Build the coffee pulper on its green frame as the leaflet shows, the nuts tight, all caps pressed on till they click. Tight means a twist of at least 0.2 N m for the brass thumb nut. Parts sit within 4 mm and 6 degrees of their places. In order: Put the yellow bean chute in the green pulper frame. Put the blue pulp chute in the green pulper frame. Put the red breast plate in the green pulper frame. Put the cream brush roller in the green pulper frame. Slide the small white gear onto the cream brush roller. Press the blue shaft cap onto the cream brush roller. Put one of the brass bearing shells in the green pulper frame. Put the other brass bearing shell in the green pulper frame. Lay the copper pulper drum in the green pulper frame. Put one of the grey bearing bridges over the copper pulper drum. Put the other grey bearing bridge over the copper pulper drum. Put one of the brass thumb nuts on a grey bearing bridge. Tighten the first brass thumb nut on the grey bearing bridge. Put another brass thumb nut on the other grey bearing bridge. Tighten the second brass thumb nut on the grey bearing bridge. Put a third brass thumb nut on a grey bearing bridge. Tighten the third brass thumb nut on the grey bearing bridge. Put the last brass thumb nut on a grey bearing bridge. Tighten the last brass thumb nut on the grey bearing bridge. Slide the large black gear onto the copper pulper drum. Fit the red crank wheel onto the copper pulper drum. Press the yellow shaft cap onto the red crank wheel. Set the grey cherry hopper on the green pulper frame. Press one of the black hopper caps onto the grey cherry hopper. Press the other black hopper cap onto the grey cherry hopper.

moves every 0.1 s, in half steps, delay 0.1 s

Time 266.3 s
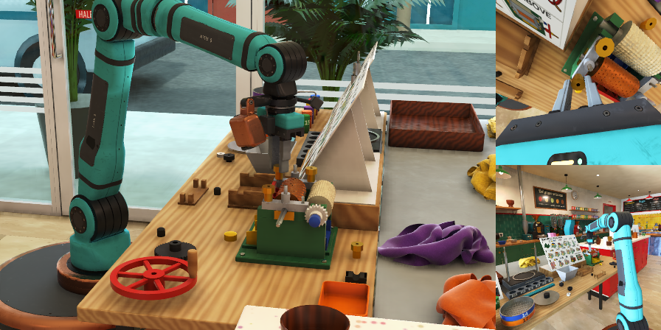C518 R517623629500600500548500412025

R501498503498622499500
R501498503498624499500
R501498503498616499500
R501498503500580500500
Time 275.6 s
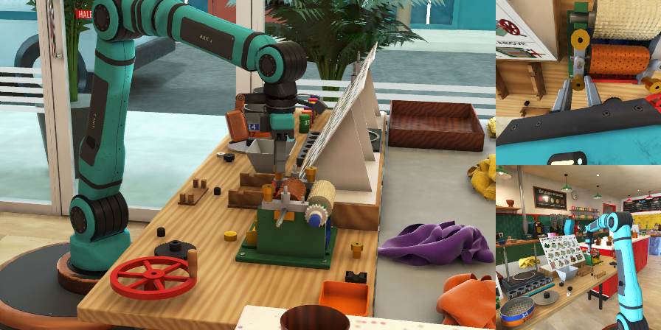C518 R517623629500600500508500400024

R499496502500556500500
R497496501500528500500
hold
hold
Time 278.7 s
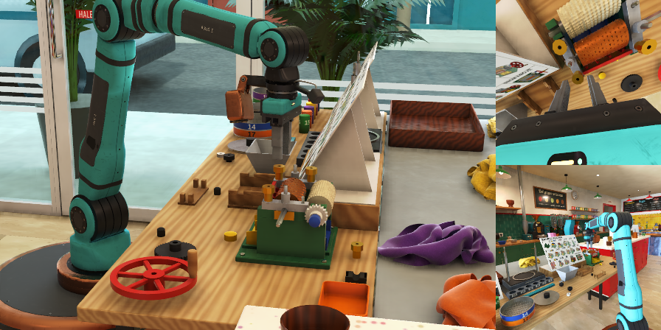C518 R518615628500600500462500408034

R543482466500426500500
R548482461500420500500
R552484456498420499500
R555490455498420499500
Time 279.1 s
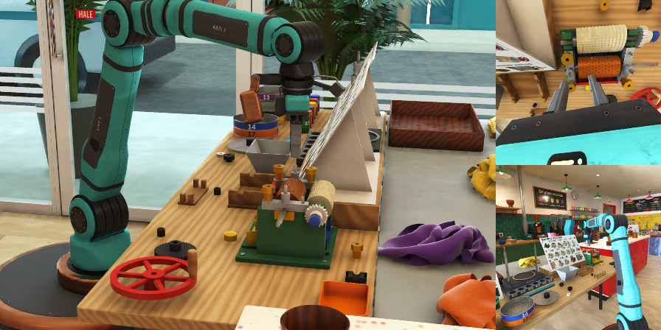C518 R526612622500600500505500400038

R555492455498420499503
R555500455500420500500
R555506455500420500500
R554512457500420500500
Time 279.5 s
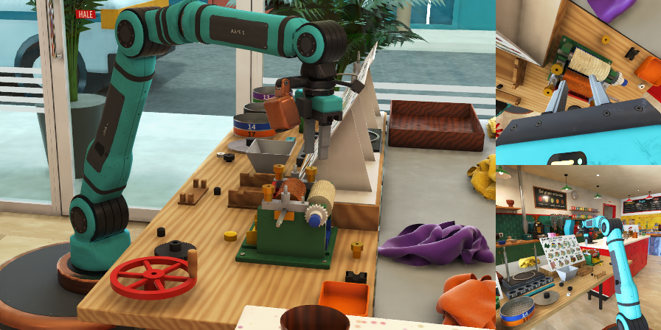C518 R536611613499600500553500415041

R554516457499418497500
R551522460499418497500
R548530461498420499500
R543540466500420500500
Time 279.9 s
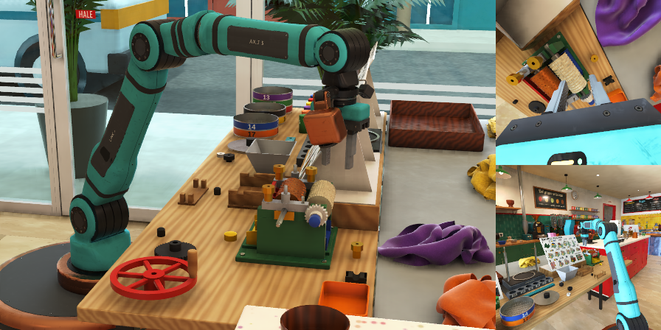C518 R547614605500600500588500453041

R537548470500420500500
R526552477500420500500
R519552485498420499500
R513552492499420497500
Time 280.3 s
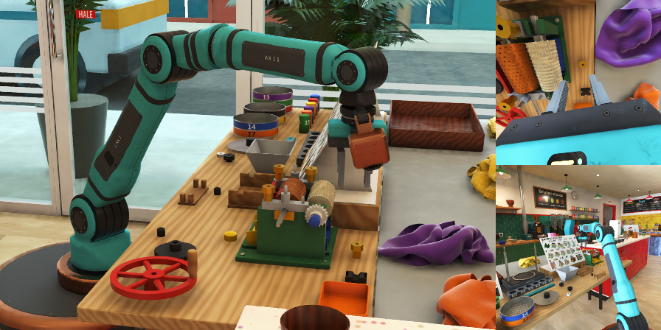C518 R554623598499600500600501502041

R508556494501418498500
R506562496500420500500
R503566497500422500500
R500558500500432500500
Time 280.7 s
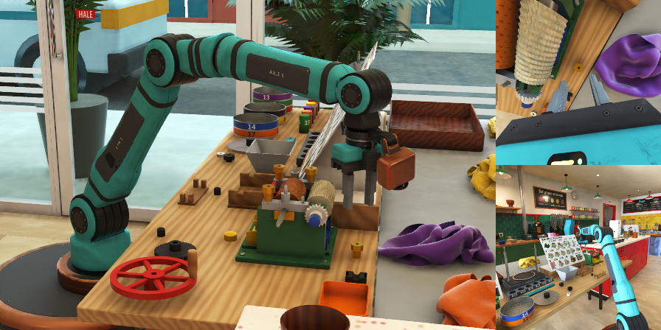C518 R556634597500600500586500551041

R497546501500446500500
R497526501500468500500
R499510502
hold
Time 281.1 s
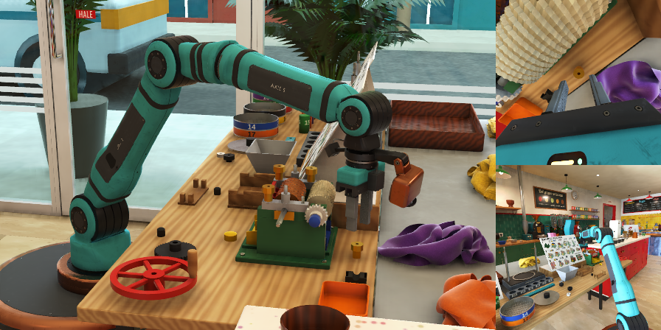C518 R556644596500600500562500579041

hold
hold
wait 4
R497514503
R499530504501498498500
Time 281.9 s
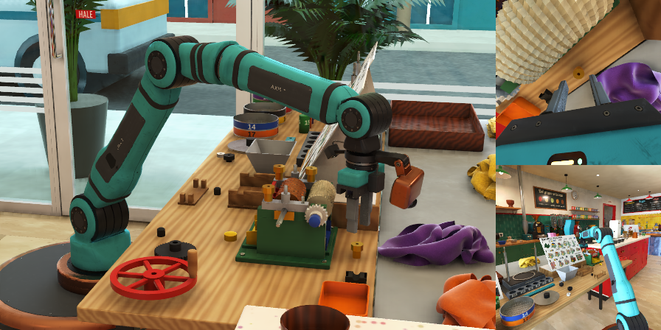C518 R556644596500600500561500579041

R499544504
R499544502
R497538501
R497530501
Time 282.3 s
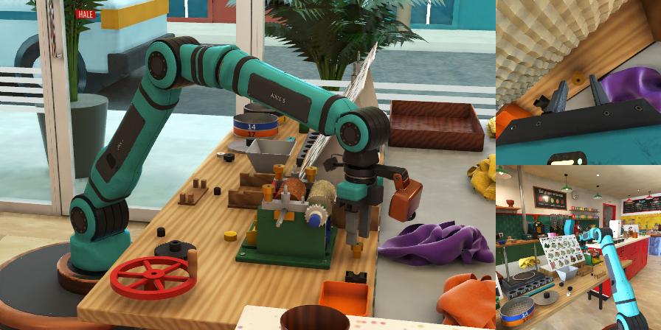C518 R556652597500600500560500580041

hold
R499504502
hold
R499498502498500499460
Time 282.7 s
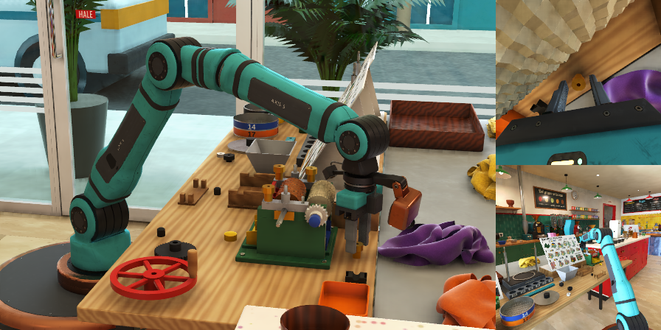C518 R556655597500600500561500580041

hold
hold
hold
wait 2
R497474501
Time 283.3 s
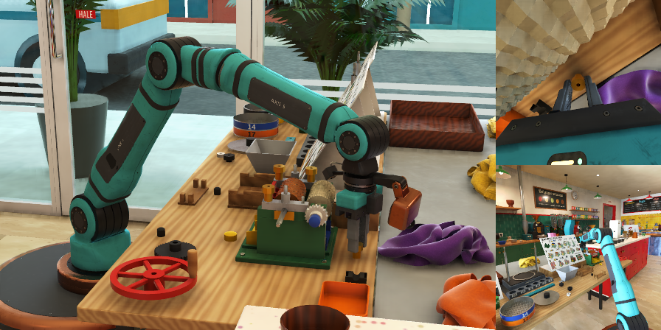C518 R556655597501600500561500580025

R497454501500496500500
R497438501498482499500
R499440504498466499500
R499440504500446500500
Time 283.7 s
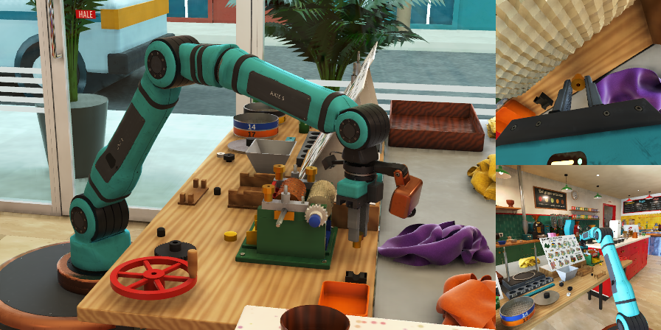C518 R556648596501600499555500583025

R499438502500434500500
R496436501500426500500
R491436501500424500500
R487436500500424500500
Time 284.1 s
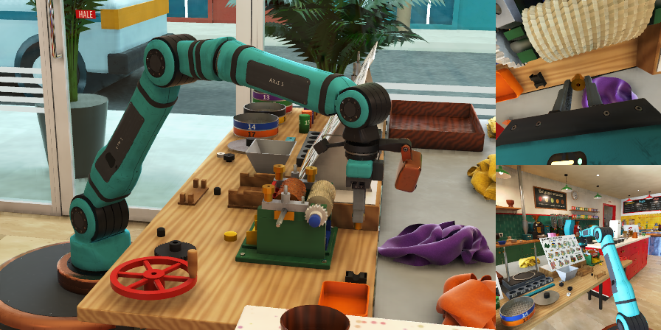C518 R556638597501600499517501599025

R484438499500424500500
R480442498500424500500
R475448498500424500500
R473448498500424500500
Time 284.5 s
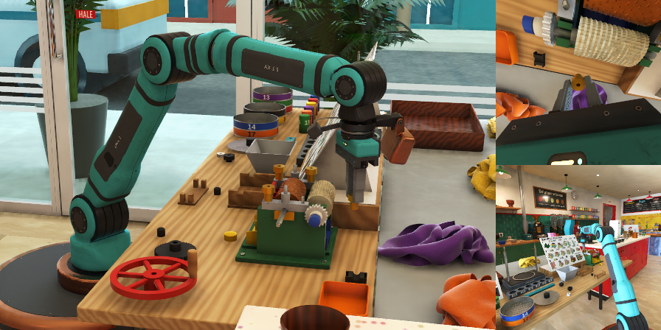C518 R553626596502600500463501593025

R471450499499424502500
R467450498499424502500
R465454497499424502500
R461460496500424500500
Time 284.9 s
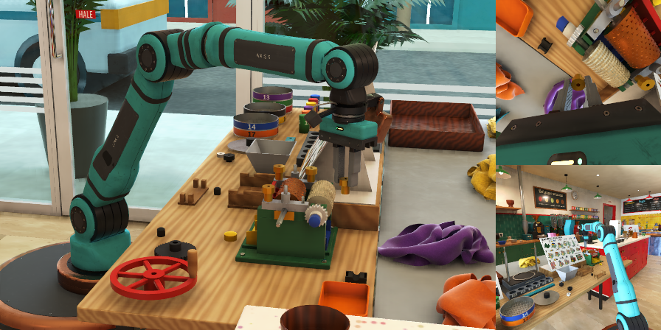C518 R548619595501600500428501569025

R459468495500424500500
R458478495500426500500
R458486495499426502500
R458494495499424502500
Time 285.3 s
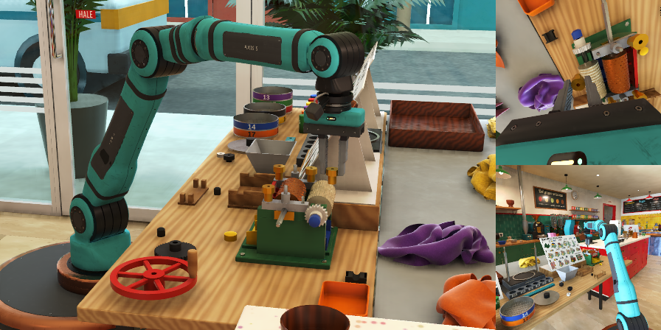C518 R541614594501600501404501528025

R456500494499424502500
R452510493500424500500
R451514495500426500500
R457516497500436500500
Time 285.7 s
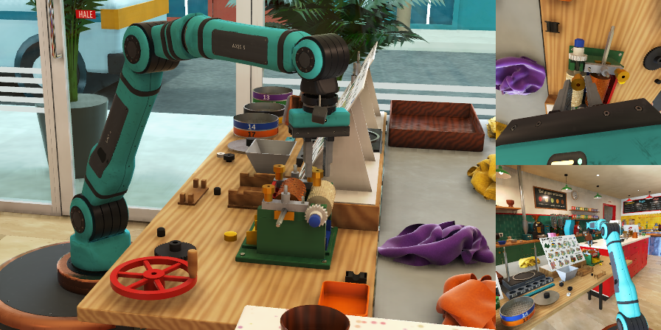C518 R533615592500600501402501480025

R467514498497450501500
R480508498499472502500
R489500501500488500500
hold
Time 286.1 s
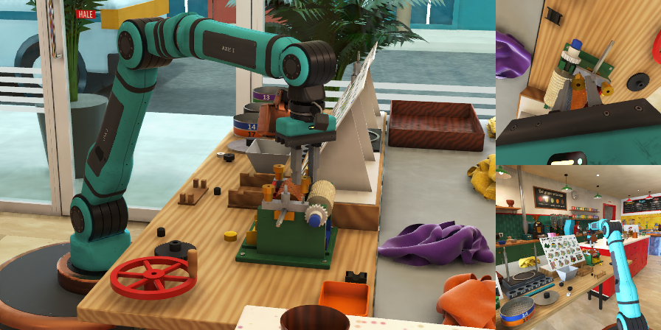C518 R528618592500600501412500453025

hold
hold
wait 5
R499500504498500499500
R499504504
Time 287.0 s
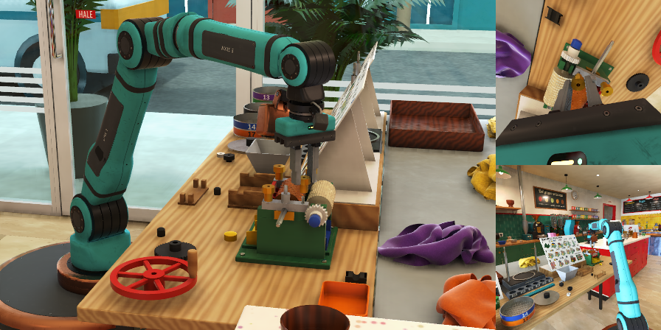C518 R527618592500600501412500453025

R499512504497500501500
R497520501
R497524501
R497520501
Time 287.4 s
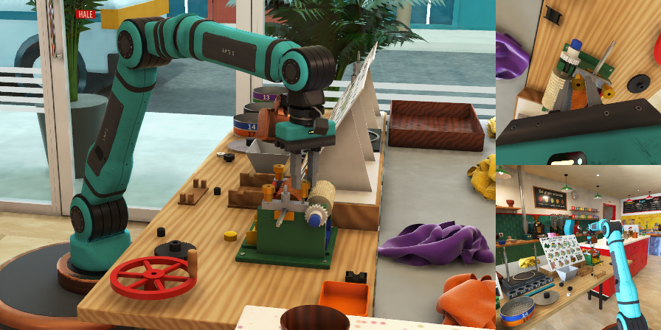C518 R527621592499600500412499453025

R499510502
hold
R499500502
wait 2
R499500502498546499500
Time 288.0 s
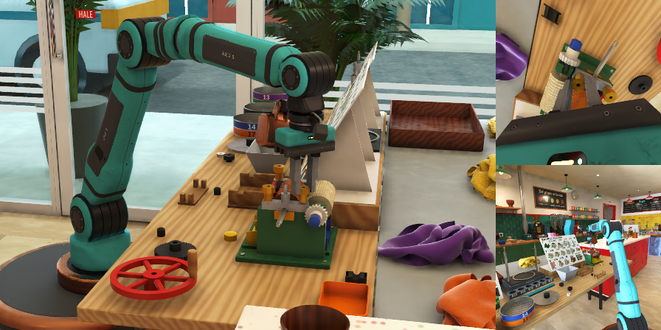C518 R527623592500600500412499453025

R499500502499592497500
R499500502499626497500
R499500502501632498500
R499500502501632498500
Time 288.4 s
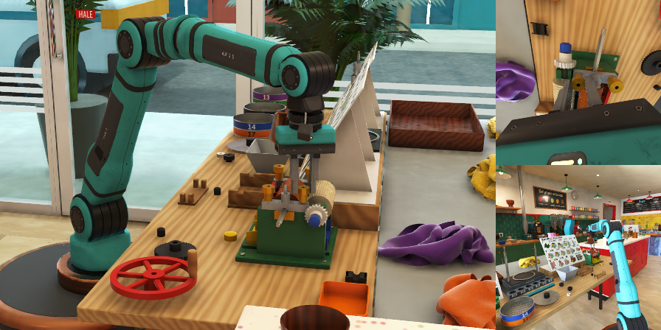C518 R527623592500600499400500496025

R497500501499632497500
R497500501499632497500
R497500501499634497500
R497500501499634497500
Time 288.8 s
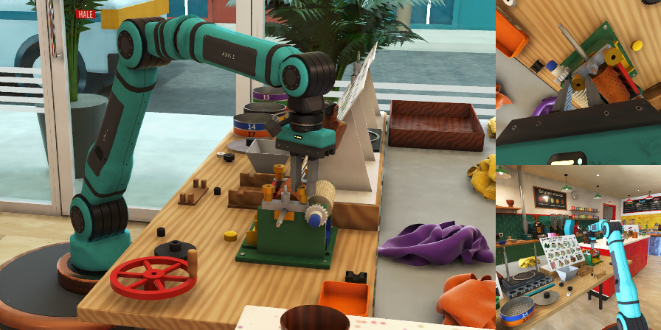C518 R528623592499600500429500571025

R497500501499632497500
R497500501498632499500
R497500503498632499500
R497500503498634499500
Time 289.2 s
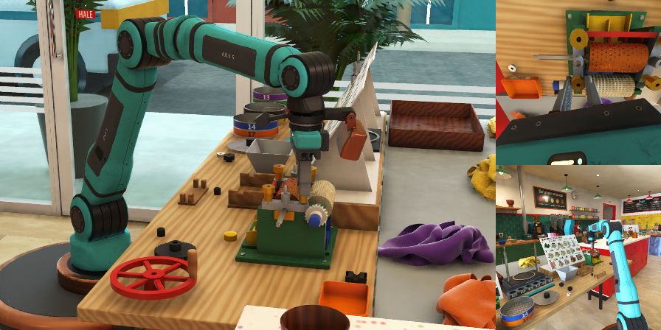C518 R528623592500600500505500600025

R497500503498632499500
R497500503500632500500
R497500503500632500500
R497500503500634500500
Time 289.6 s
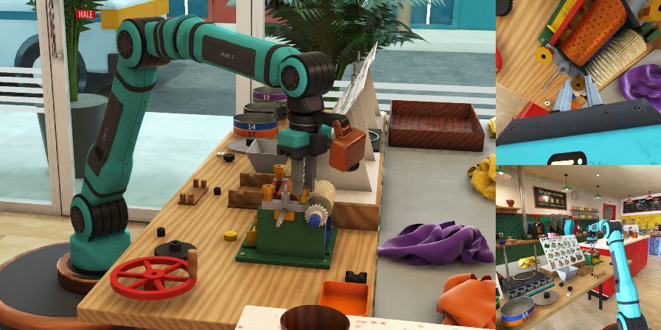C518 R528623592500600500577500563025

R499500504500632500500
R499500504500632500500
R499500504500632500500
R499500504500634500500
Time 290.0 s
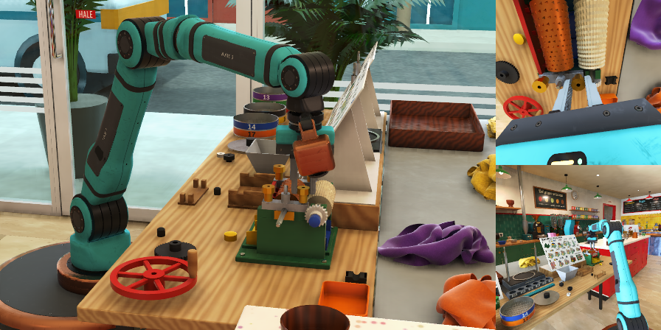C518 R527623592500600500599500485025

R499500504500634500500
R499500504500632500500
R499500504500632500500
R499500502498632499500
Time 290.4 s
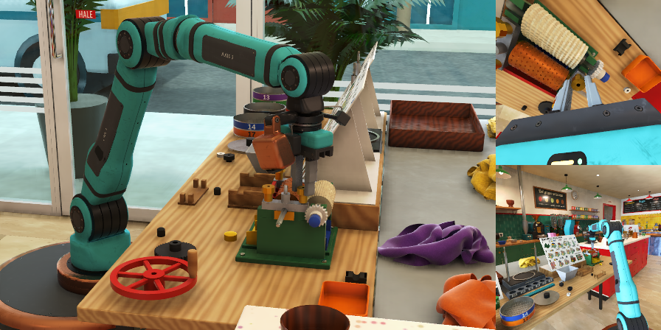C518 R527623592500600500555500417025

R499500502498632499500
R499500502498632499500
R499500502500626500500
R499500502500586500500
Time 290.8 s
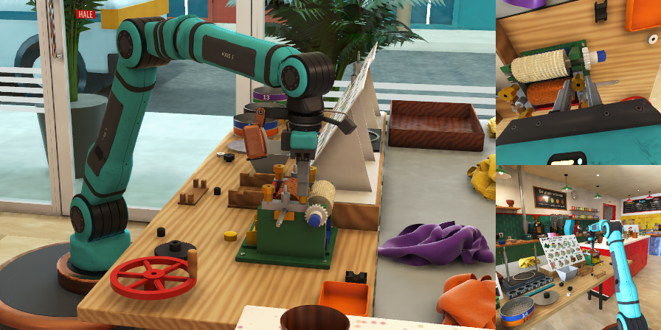C518 R527623592500600500476500403025

R499500502500534500510
R499500502500466500507
R499500502500412500500
R497496503500380500500
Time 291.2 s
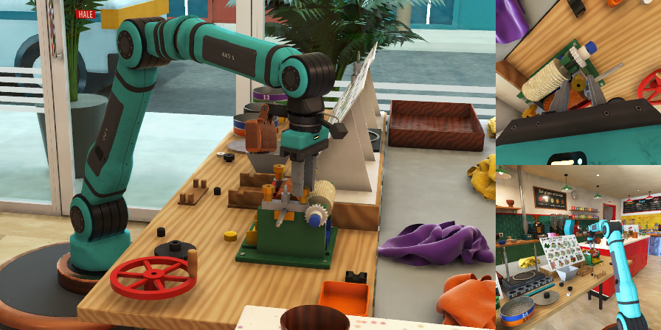C518 R528624592500600500448500414032

R497494503500370500500
R499496504500368500500
R499496502500368500500
R499496502500368500500
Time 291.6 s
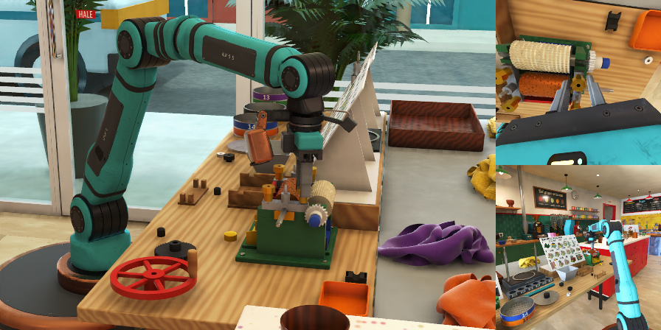C518 R527624592500600500524500403032

R497496501498368499500
R497496501498370499500
R497496503500370500500
R499496504500370500500
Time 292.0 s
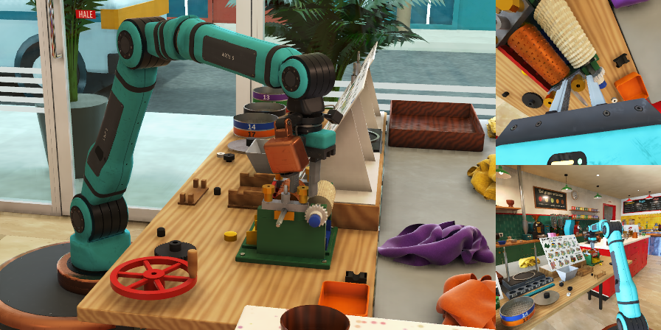C518 R527624592500600499588500453032

R499498502500368500500
R499496502500368500500
R497496501500368500500
R497496501500370500500
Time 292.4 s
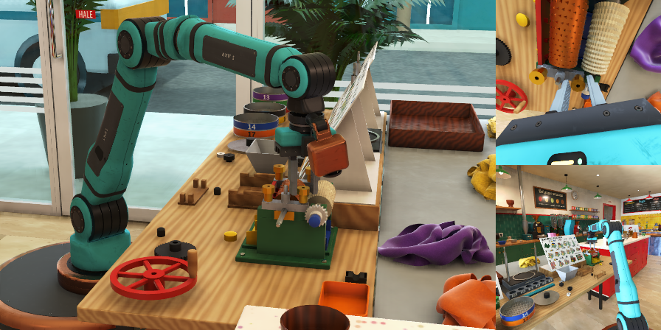C518 R528624592500600500594501533032

R497496501500370500500
R497496503500370500500
R499496504500368500500
R497496501500368500500
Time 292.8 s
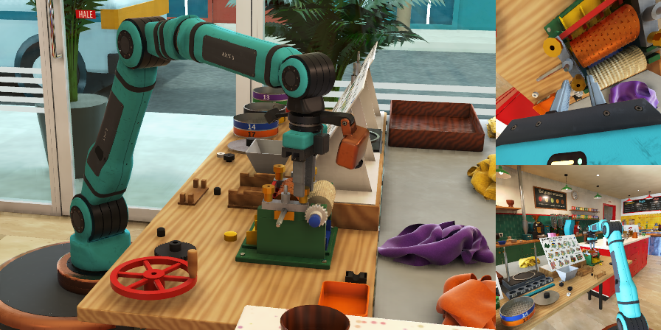C518 R527623592500600499539501592032

R499498502502370501500
R497498501502370501500
R499498502502370501500
R497496501500368500500
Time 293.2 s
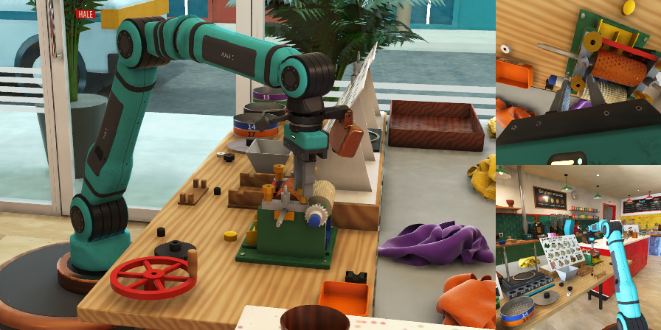C518 R528624592500600500458500591032

R499496502500368500500
R499496502499368502500
R499496504499370502500
R499496504499370502500
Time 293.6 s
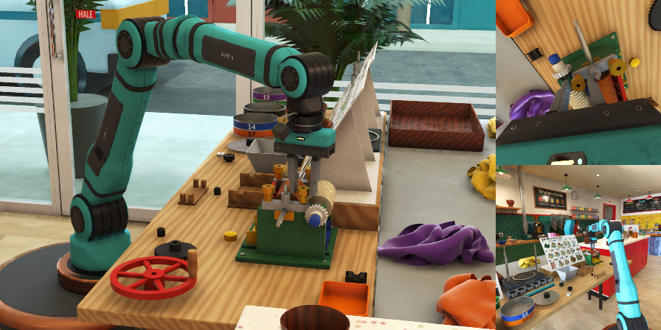C518 R527623592500600500404500530032

R497496501500378500500
R497496501500416500500
R497498501500458500500
hold
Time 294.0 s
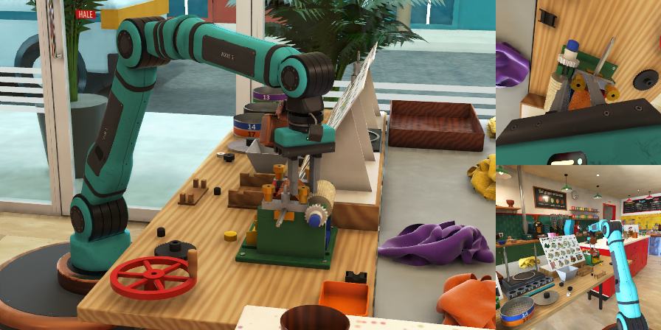C518 R527623592500600500410500457032

hold
R499496502
hold
hold
hold
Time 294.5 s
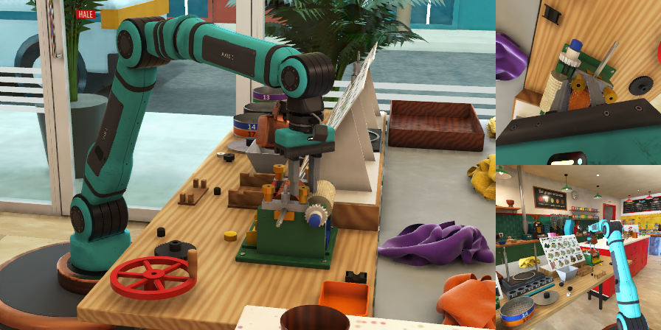C518 R528623592500600500412500453032

R499496502
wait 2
R499496504500546500468
R499496504500594500500
R499496502500626500500
R499496502501632498500
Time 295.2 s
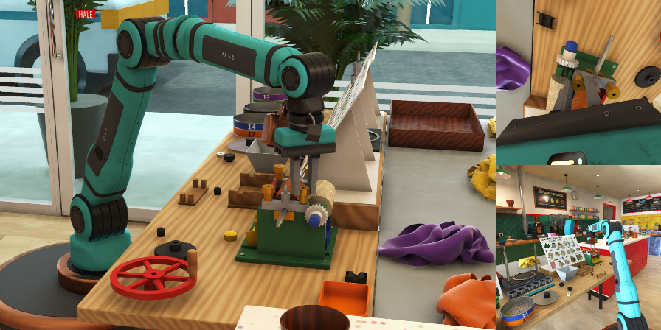C518 R527623592500600499403500476023

R499496502499632497500
R499496502498632499500
R499496502499630497500
R501496503499630497500
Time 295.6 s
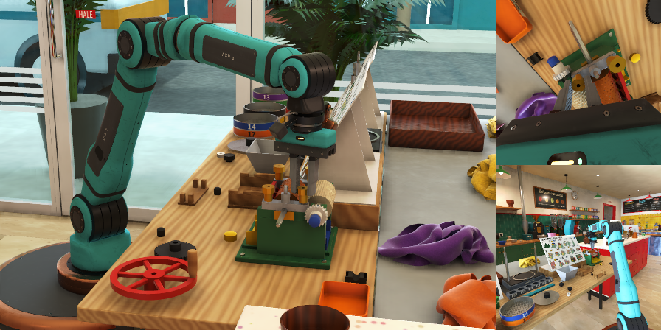C518 R527623592499600500417500556023

R501496503499632497500
R501496503498632499500
R501496503498632499500
R501496503498630499500
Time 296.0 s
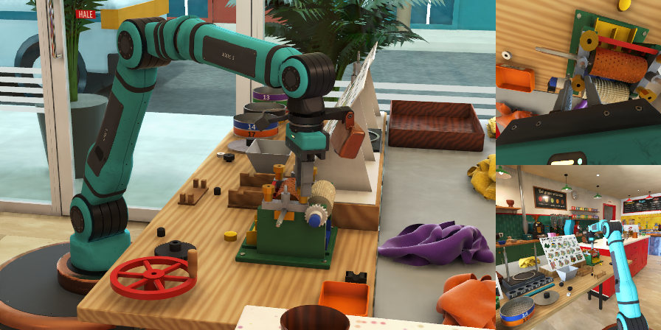C518 R527623592499600500485500599023

R499496502498630499500
R499496502498630499500
R499496502496632499500
R501496503498632499500
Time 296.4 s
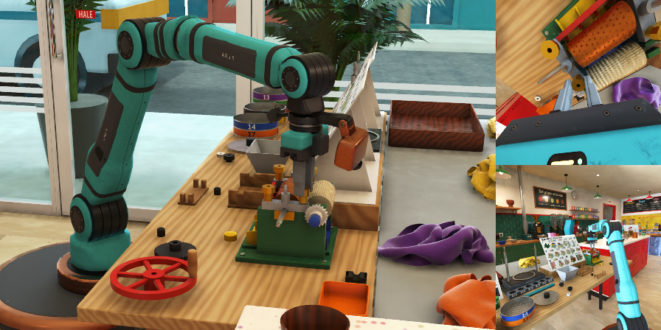C518 R527624592500600501571500571023

R501496503498632499500
R501496503498630499500
R499496502497630501500
R499496502497630501500
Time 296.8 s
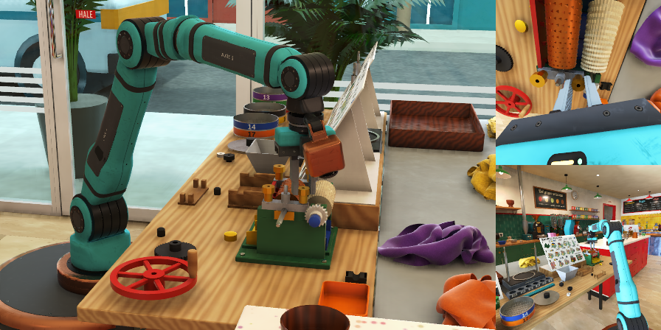C518 R527624592500600500600500505023

R499496502497632501500
R499496502498632499500
R499496502498632499500
R499496502500630500500
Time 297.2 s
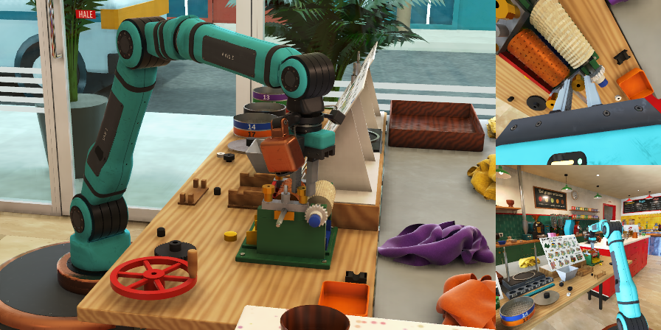C518 R528624592500600500571500430023

R499496502500630500500
R499496502498632499500
R499496502498632499500
R499496502498624499500
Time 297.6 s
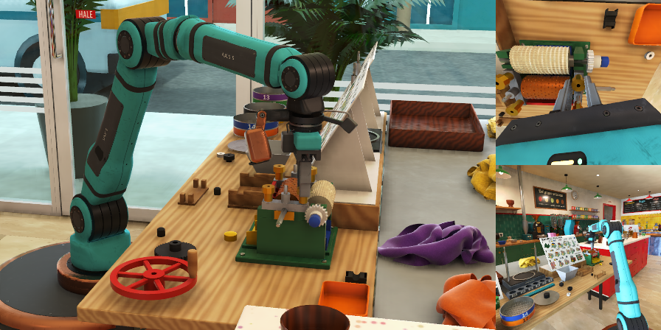C518 R528624592500600500496500400023

R499496502498584499500
R499496502500534500510
R499496502500464500509
R499496502498410499500
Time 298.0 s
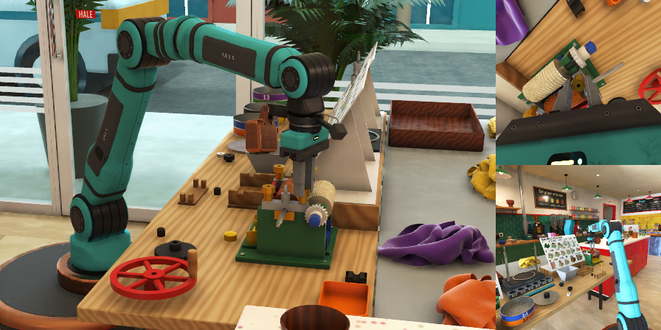C518 R528624592500600500442500418033

R497496501498378499500
R497496503498370499500
R499498504499368502500
R499498504499368502500
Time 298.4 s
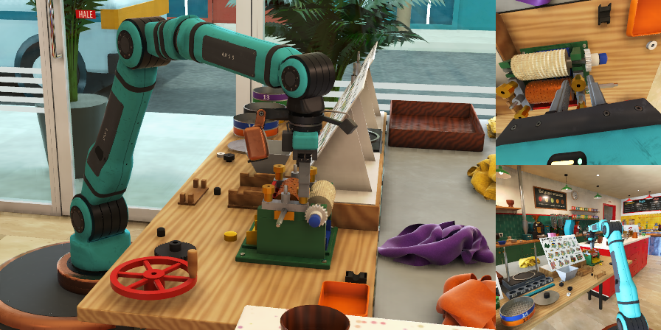C518 R528624592500600500503500400032

R499496502500368500500
R497496501500370500500
R497496501500370500500
R499496502500368500500
